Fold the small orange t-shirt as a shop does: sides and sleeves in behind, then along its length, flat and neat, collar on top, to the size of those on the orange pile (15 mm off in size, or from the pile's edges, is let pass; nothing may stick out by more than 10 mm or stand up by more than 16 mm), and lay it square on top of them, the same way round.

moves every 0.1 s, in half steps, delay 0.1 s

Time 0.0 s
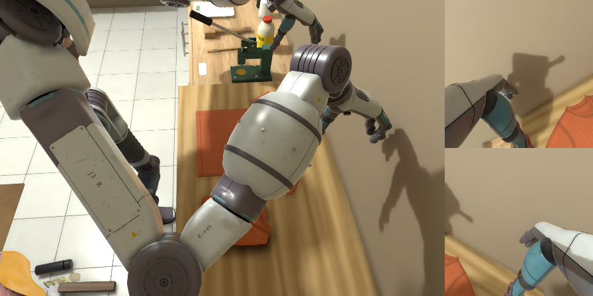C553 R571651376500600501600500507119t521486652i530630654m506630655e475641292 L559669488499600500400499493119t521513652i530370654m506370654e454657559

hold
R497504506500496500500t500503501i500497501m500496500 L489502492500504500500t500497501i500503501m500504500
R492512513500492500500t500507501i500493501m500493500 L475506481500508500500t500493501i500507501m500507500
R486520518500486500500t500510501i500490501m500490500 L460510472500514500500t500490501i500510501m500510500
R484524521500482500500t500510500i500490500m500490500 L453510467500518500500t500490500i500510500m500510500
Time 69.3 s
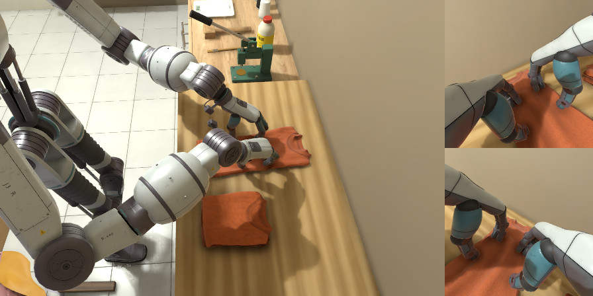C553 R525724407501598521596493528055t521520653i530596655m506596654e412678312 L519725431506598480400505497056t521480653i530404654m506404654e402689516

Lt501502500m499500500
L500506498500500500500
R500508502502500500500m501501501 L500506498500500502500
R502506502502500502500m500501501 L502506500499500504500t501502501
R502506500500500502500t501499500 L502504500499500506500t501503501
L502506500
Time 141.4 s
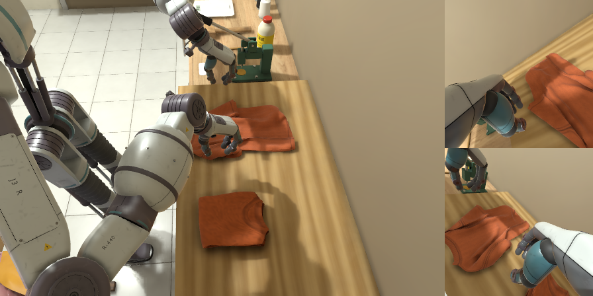C553 R495700403492600497589508545036t521529653i530586655m506586654e434643283 L496701481492600503401493488021t521463653i530420654m506423655e425621580

R504508523504468499500e516488501 L521512475505496497500t500495500i500505500m500506500
R504510521504468499500e516486501 L521514477t500495500i500505500m500506500
R507510520504468499500 L519516477505498497500t500495500i500505500m500506500
R505510519504468499500 L519516477505496497500t500495500i500505500
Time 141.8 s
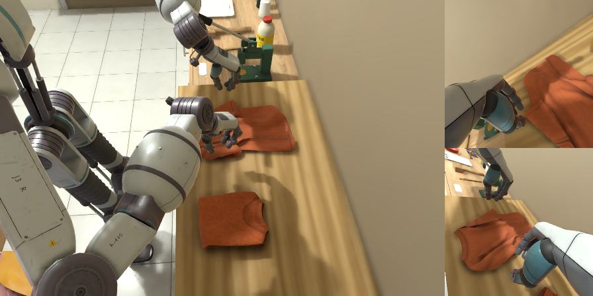C553 R496702408494600497576507565036t521529653i530586655m506586654e438641284 L500704476494600506401494486008t522457653i530426655m506431655e432626574

R505514517502468500500 L516518479505496497500t500495500i500505500
R503516517502466500500 L516518481505496497500t500495500i500505500
R505514515504466499500 L515516483t500499500i500502500
R504516513504468499500 L513518484504496499500t500492497i500505498m500503498
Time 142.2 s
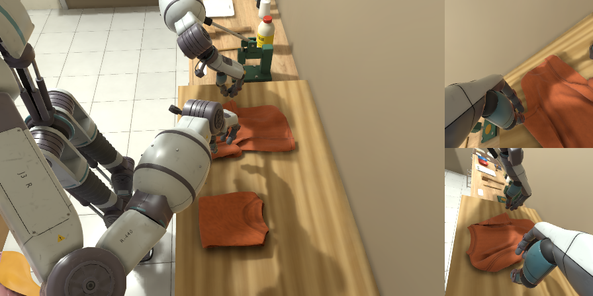C553 R497705412495600497557505582036t521529653i530586655m506586654e442639286 L504708471495599509402497483000t522451654i530432655m506435655e437631568

R502514511502470498500 L511520486505496497500t501482493i500512495m500506497e520512477
R500516508502470500500 L509520485505498497500t503473488i499518492m501509495
R502516509502470500500 L508520489505498497500t502480492i499514494m501506497
R502518509502470500500 L506522491502496498500t502489496i499508497m500502499
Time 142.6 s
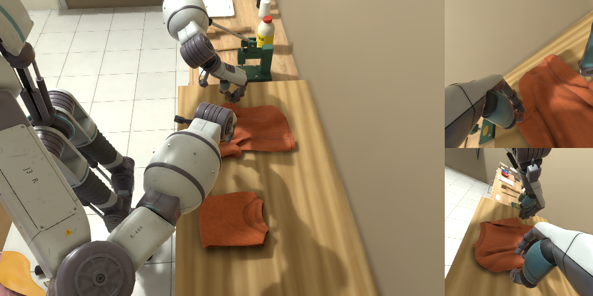C553 R498708415497600498536503593036t521529653i530586655m506586654e445638288 L506712468497599512402499480000t521446652i530435654m506439653e442634563

R503516507502472498500 L506520491502496498500t501497498i500503499m499499500
R503514505502474498500 L505518493503498496500t500502500i501500500m499498501
R500516502502476500500 L503520494503498496500i501500500
R500514502502478500500 L501518494504498499500m500499501
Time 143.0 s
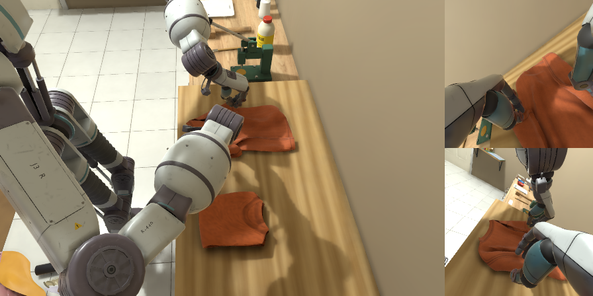C553 R498711416499600498517502598036t521529653i530586655m506586654e449638290 L508716466498599514402501478000t521448652i530434654m506438653e443638559

R500512502502480500500 L503516496504498499500
R502512502502482500500 L502514498502498498500
R502512502500484500500e511498508 L500514498
R500510500500488500500e511496506 L500512498t501489496i499507497m501503498
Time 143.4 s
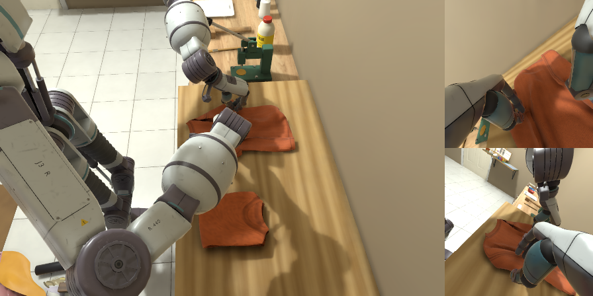C553 R498715417499600500499500600036t521529653i530586655m506586654e451638292 L508720466499599517403503477000t521449652i531433654m505437654e444640557

R500506500500494500500 Lt503478491i499514494m501507496
R498502500500498500500 Lt503476490i499516493m501510496
L500498500500498498500t504475489i498517492m501510496
R500500500
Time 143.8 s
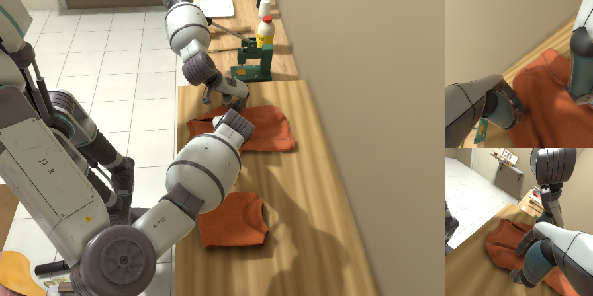C553 R498716417499600500493500600036t521529653i530586655m506586654e452638293 L508722465499599517403503476000t521445651i532435654m506438653e444641556

R500502500 Lt504475489i498517492
Lm500509495
Li499518492
L500502500
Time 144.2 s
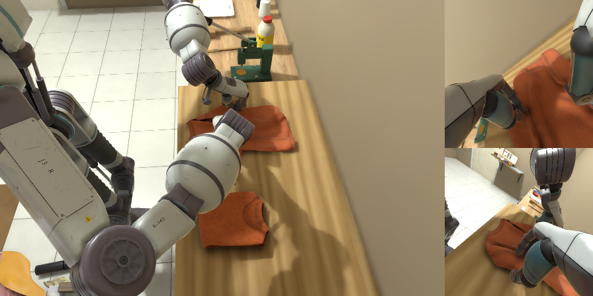C553 R498716417500600500493500600036t521529653i530586655m506586654e452638293 L508722466499599517403503476000t521445651i531435654m507439654e444642556

L500504500
hold
L500502500
L500502500
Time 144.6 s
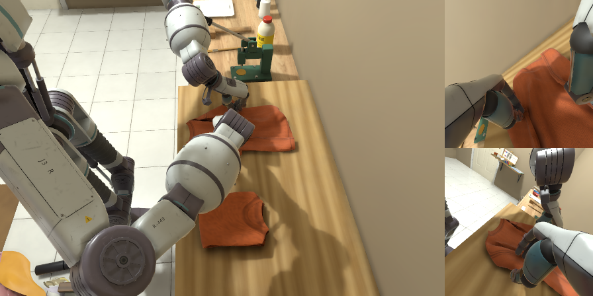C553 R498716417500600500493500600036t521529653i530586655m506586654e452638293 L508722466499599517403503476000t520445651i528434654m506439654e444642556

L500504500
L500504500
hold
L500502500
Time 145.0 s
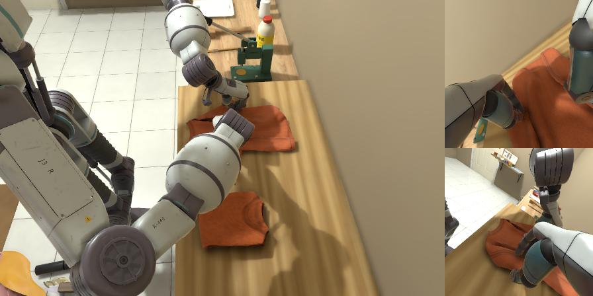C553 R498716417500600500493500600036t521529653i530586655m506586654e452638293 L508723466499599517403503476000t520445651i528434654m506439654e444642556

L500504500
hold
L500502502
L500502502
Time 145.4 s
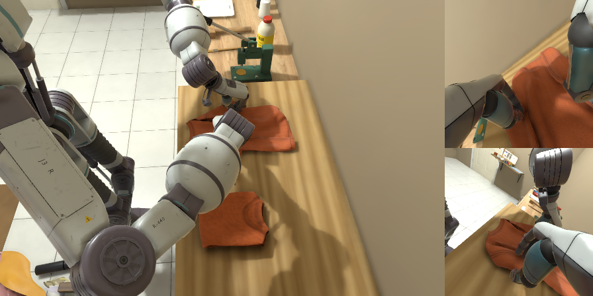C553 R498716417500600500493500600036t521529653i530586655m506586654e452638293 L508724466499599517403503476000t520445651i528434654m506439654e444642556

hold
L500504500
hold
hold
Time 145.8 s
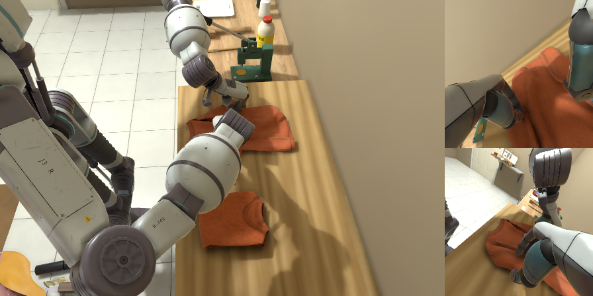C553 R498716417500600500493500600036t521529653i530586655m506586654e452638293 L508724466499599517403503476000t520445651i528434654m506439654e443643556

hold
R500512498 L500500500502502502500
R501524496 L500502500
R499530496500498498500 L500504500
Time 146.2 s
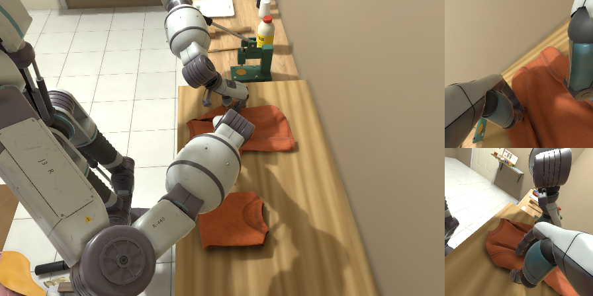C553 R498717416500600500493500600036t521529653i530586655m506586654e452638293 L508724466499598517403503476000t520445651i528434654m506439654e444643556

R499526496t500502500i500499500m500499500
R500516498500500500500t500504499i500497499 L500502500
R500508498t500501500i500499500m500499500
R500504500 L500502500
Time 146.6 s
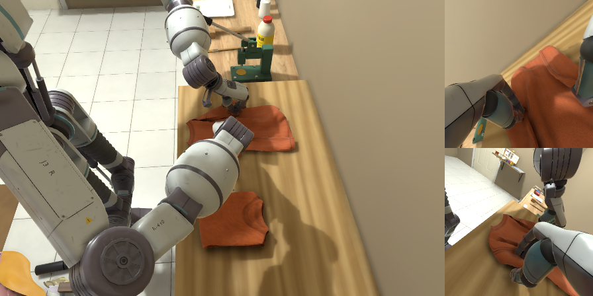C553 R498722416500600500493500600035t521530653i530585655m506586654e451640294 L508725466498598518403503476000t520445651i528434654m506439654e444643555

hold
Rt500501500i500498500m500499500
Ri500499500m500500501
Rt501507499i500495499m500498500
Rt500501500i500498500m500499500
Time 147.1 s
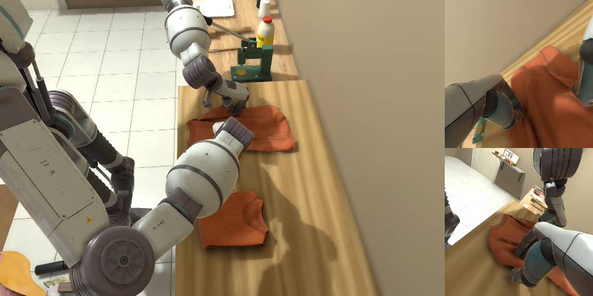C553 R498723416500600500493500600032t521531653i530584655m506585654e451640294 L508725466498598518403503476000t520445651i528434654m506439654e444643555

Rt500503499i500498499m500498499
Rt500509498i500494499m500496499
Rt499501500i500499500m500497500
Rt500499500m500500501
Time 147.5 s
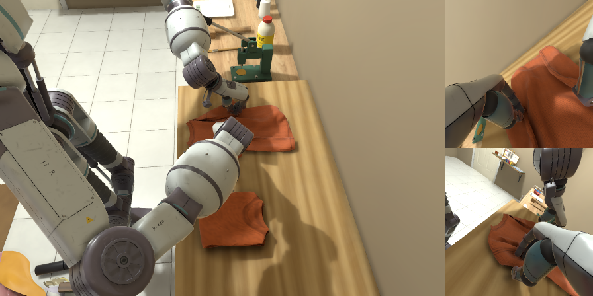C553 R498723416500600500493500600023t522537652i530579654m506582654e451640294 L508725466498598518403503476000t520445651i528434654m506439654e444643555

Rt501509498i500495499m500497499
Rt502521494i499487496m500493497
Rt502522493i499486495m500492497
Rt499490503i500506502m500503501
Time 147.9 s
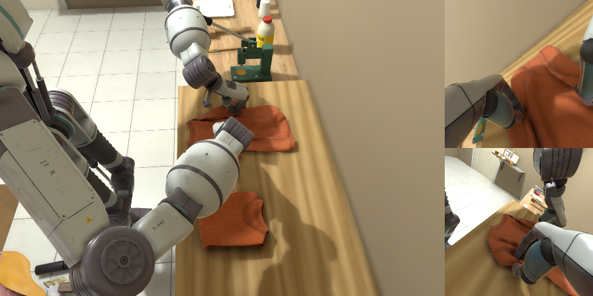C553 R498723416500600500493500600014t522543651i530575653m506579654e451640294 L508725466498598518403503476000t520445651i528434654m506439654e444643555

Rt500495502i500501501m500502502
Rt501506499i500494499m500498500
Rt502521492i500485495m500492497
Rt502521492i500486495m500492497
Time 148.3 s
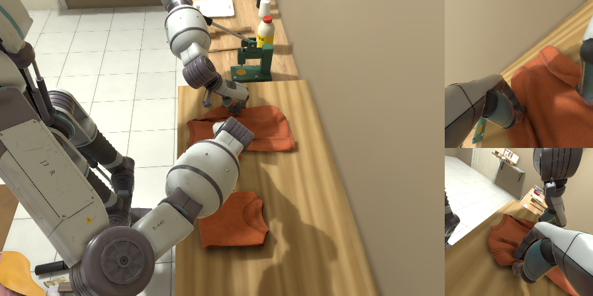C553 R498723416500600500493500600006t522547651i529571653m506576653e451640294 L508725466498598518403503476000t520445651i528434654m506439654e444643555

Ri500487495m500494498
Rt502518493i500486495
Rt502519492m501496499
Ri499484494m501496499
Rt502519492m500495499
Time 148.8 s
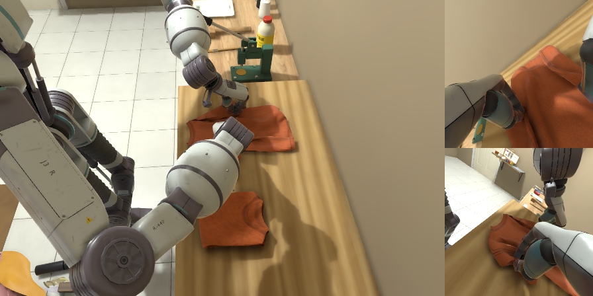C553 R498723416500600500493500600000t523552650i530570653m506570651e451640294 L508725466498598518403503476000t520445651i528434654m506439654e444643555

Rt502520492i499483494
hold
Rt503521491i500482493m501495498
Rt503522491
hold
Ri498482493
Rm500495499
hold
Rt503523490i499481492m500495498
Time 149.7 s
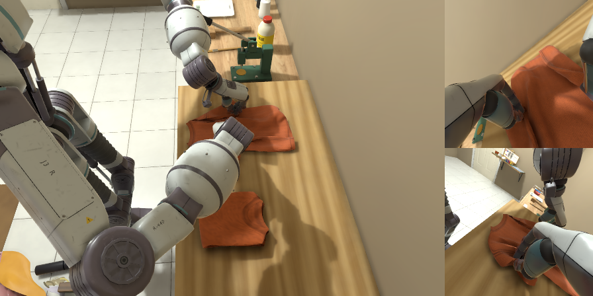C553 R498723416500600500493500600000t522552651i530570654m506567652e451640294 L508725466498598518403503476000t520445651i528434654m506439654e444643555

Rm500495498
R500498498 L500502500
R501492496 L500504500
R501486494 L500504500500498498500
R501482494 L500506500
R501480494 L500506500500500500500
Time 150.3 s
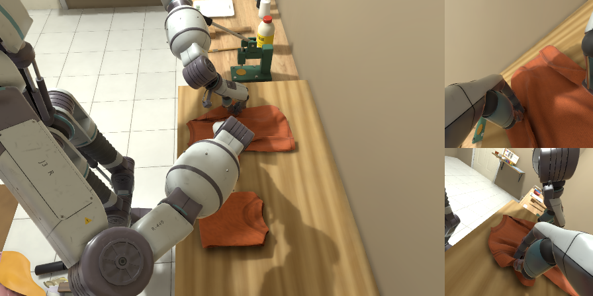C553 R498721415500600500493500600000t522552651i530570654m506567652e451639293 L508725466499598518403503476000t520445651i528434654m506439654e444643555

R501478494
R503476493
R503474493
R501474494
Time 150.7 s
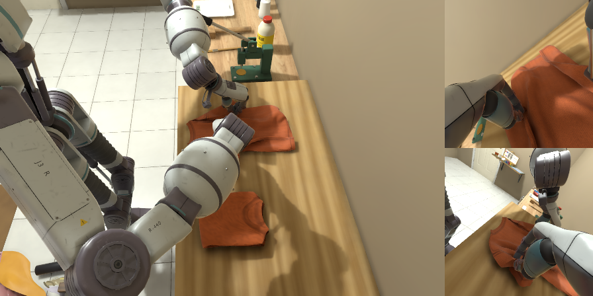C553 R499716413500600500493500600000t522552651i530570654m506567652e450637291 L508725466499598518403504476000t520445651i528434654m506439654e443643555

R499474494
R501474494
R503474496
R502474498
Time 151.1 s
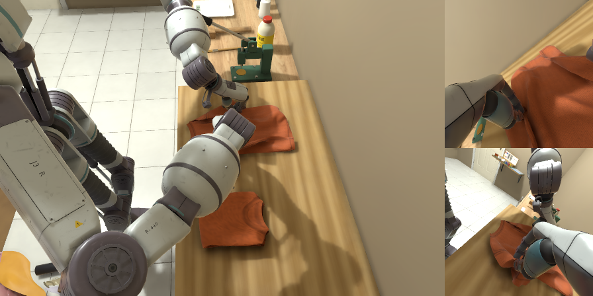C553 R499710412500600500493500600000t522552651i530570654m506567652e450635289 L508725466499598518403504476000t520445651i528434654m506439654e443643555

R502476500
R500478502
R500478502
R502478502e505486497
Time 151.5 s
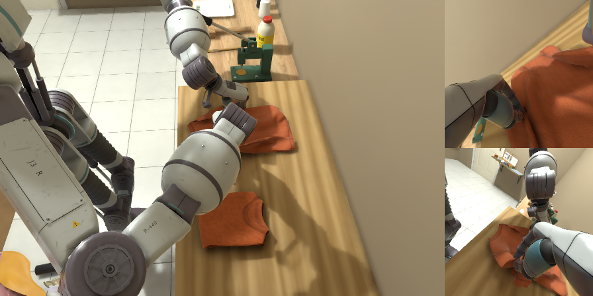C553 R499705412500600500493500600000t522552651i530570654m506567652e450633289 L508725466499598518403504476000t520445651i528434654m506439654e443643555

R501482504e506488499
R501486504e504492499
hold
hold
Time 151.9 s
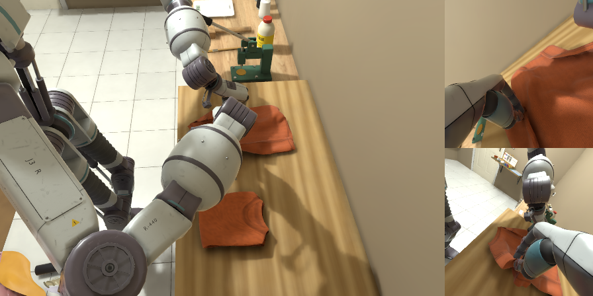C553 R499701413500600500493500600000t522552651i530570654m506567652e451631288 L508725466499598518403504476000t520445651i528434654m506439654e443643555

hold
hold
hold
hold
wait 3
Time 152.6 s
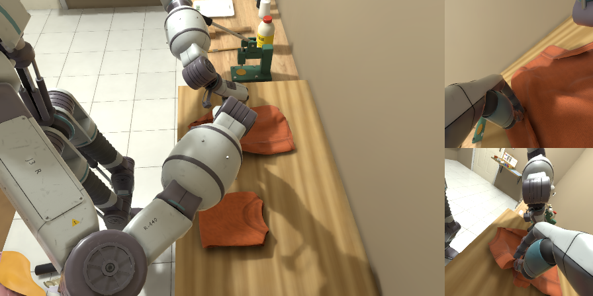C553 R499701413500600500493500600000t522552651i530570654m506567652e452631288 L508725466499598518403504476000t520445651i528434654m506439654e443643555

hold
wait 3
R501506492 L500506502498500502500
R503512486 L500508502496500501500
R501518484 L500508502494500501500
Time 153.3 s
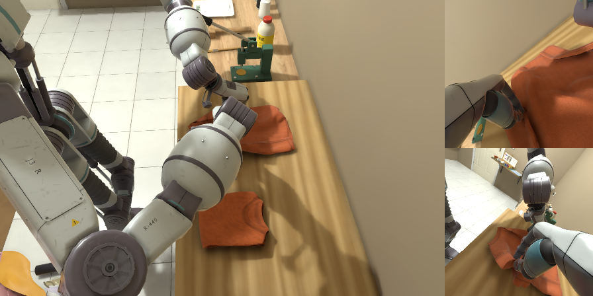C553 R499701413500600500493500600000t522552651i530570654m506567652e451631288 L508725466499598517403504476000t520445651i528434654m506439654e443643555

R501518486 L498506502492502500500
R502520488 L498506502492502500500
R504520491 L500508502492500500500
R501522494 L500508502492500500500
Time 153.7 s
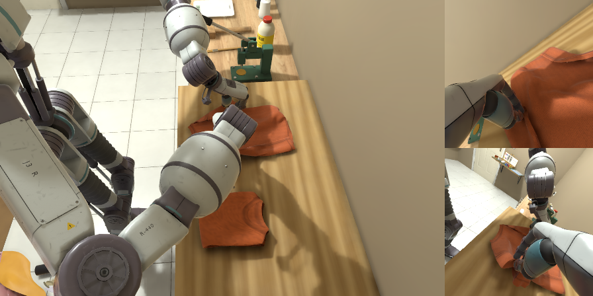C553 R499705409500600500493500600000t522552651i530570654m506567652e449631287 L508725466499599512403502476000t520445651i528434654m506439654e441643558

R500524498 L498506502490500500500
R501524506 L498506502490500500500
R502524513 L500508502492500500500
R501524518 L500508502494500501500
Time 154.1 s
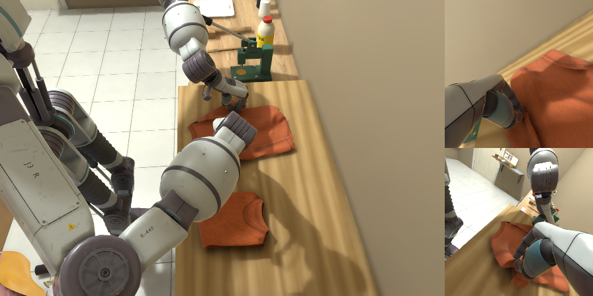C553 R499710408500600500493500600000t522552651i530570654m506567652e449633288 L508725466500600506403501476000t520445651i528434654m506439654e438642560

R498524522 L500508502496500501500
R498520522
R498518522
R500516522
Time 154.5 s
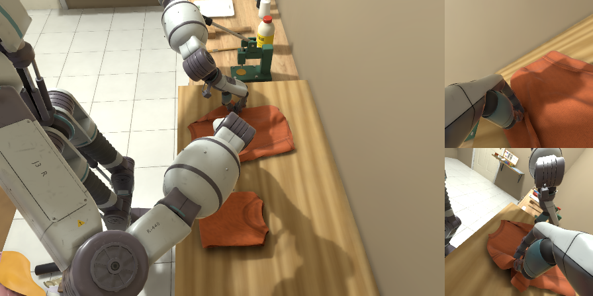C553 R499715413500600500493500600000t522552651i530570654m506567652e450637291 L508726466500600502403500476000t520445651i528435654m506439654e437642562

R500516522
R500514522
R500512522
R500508522
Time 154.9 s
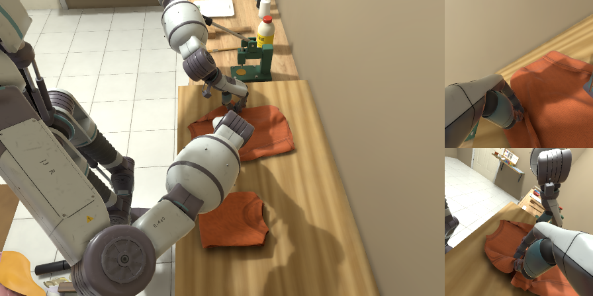C553 R498719418500600500493500600000t522552651i530570654m506567652e452640295 L508726466500600502403500476000t520445651i528435654m506439654e437642562

R500508522502500498500e510504512
R500508520
R499506516
hold
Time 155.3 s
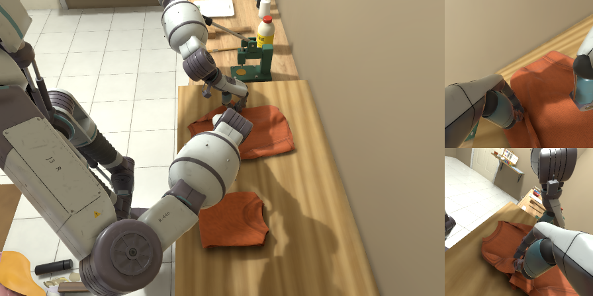C553 R498721423500600501493499600000t522552651i530570654m506567652e454642298 L508726466500600502403500476000t520445651i528435654m506439654e437642562

R502500502
R502500500
hold
hold
hold
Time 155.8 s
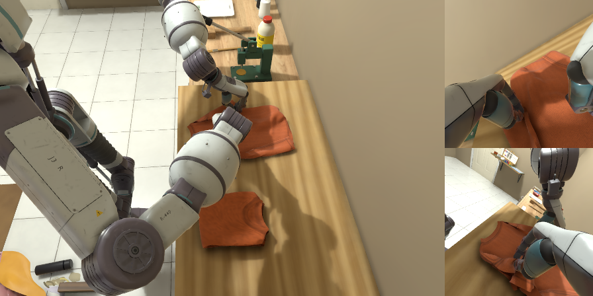C553 R498721424500600501493499600000t522552651i530570654m506567652e454642299 L508726466500600502403500476000t520445651i528435654m506439654e437642562

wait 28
R502500500498500502500
R502498500t502518493i499484494m500497499
R504496501502502500500t500503499i500495498m500503501
R504496501508502501500t499494502i500501500m500505502
R506496499512500502500t499488502i500506500m500509502
